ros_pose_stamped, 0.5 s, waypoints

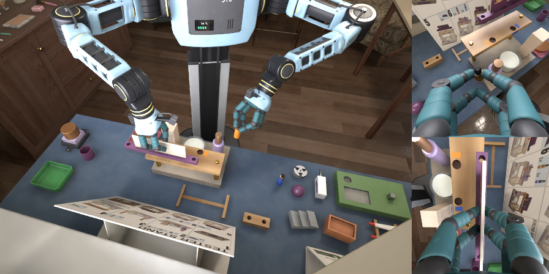R 524 -219 209, 8 14 -99, 95 -32 3, 0, tips 19 -5 130, 19 10 131, -19 8 131, -19 -6 130. L 458 51 189, 38 -55 -75, -83 -57 -1, 8, tips 19 9 130, 19 -15 131, -19 -10 128, -19 -1 127. Base. Camera 982 -117 792, -63 6 -77, 10 100 0
right_pose: {position: {x: 0.5244, y: -0.2188, z: 0.2087}, orientation: {x: -0.810, y: -0.581, z: -0.073, w: 0.035}}
right_gripper: {position: 0.0000}
right_thumb: {thumb_x: 0.0186, thumb_y: -0.0048, thumb_z: 0.1304}
right_index: {index_x: 0.0186, index_y: 0.0096, index_z: 0.1309}
right_middle: {middle_x: -0.0186, middle_y: 0.0083, middle_z: 0.1305}
right_ring: {ring_x: -0.0186, ring_y: -0.0063, ring_z: 0.1300}
left_pose: {position: {x: 0.4580, y: 0.0507, z: 0.1887}, orientation: {x: 0.826, y: -0.437, z: 0.316, w: 0.164}}
left_gripper: {position: 0.0080}
left_thumb: {thumb_x: 0.0190, thumb_y: 0.0088, thumb_z: 0.1300}
left_index: {index_x: 0.0186, index_y: -0.0154, index_z: 0.1307}
left_middle: {middle_x: -0.0186, middle_y: -0.0105, middle_z: 0.1285}
left_ring: {ring_x: -0.0186, ring_y: -0.0007, ring_z: 0.1270}
base: {forward: 0.0000, left: 0.0000, turn_left: 0.000}

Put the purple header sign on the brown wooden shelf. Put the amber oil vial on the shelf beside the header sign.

right_pose: {position: {x: 0.5167, y: -0.1426, z: 0.1986}, orientation: {x: -0.810, y: -0.581, z: -0.078, w: 0.031}}
right_thumb: {thumb_x: 0.0186, thumb_y: 0.0162, thumb_z: 0.1174}
right_index: {index_x: 0.0186, index_y: -0.0244, index_z: 0.1069}
right_middle: {middle_x: -0.0186, middle_y: -0.0243, middle_z: 0.1089}
right_ring: {ring_x: -0.0186, ring_y: 0.0241, ring_z: 0.1094}
left_pose: {position: {x: 0.4279, y: -0.0101, z: 0.2193}, orientation: {x: 0.826, y: -0.437, z: 0.317, w: 0.166}}
left_gripper: {position: 0.0000}
left_thumb: {thumb_x: 0.0189, thumb_y: -0.0124, thumb_z: 0.1180}
left_index: {index_x: 0.0186, index_y: 0.0195, index_z: 0.1087}
left_middle: {middle_x: -0.0186, middle_y: 0.0158, middle_z: 0.1129}
left_ring: {ring_x: -0.0186, ring_y: -0.0231, ring_z: 0.1101}
base: {forward: 0.0001, left: 0.0000, turn_left: 0.000}
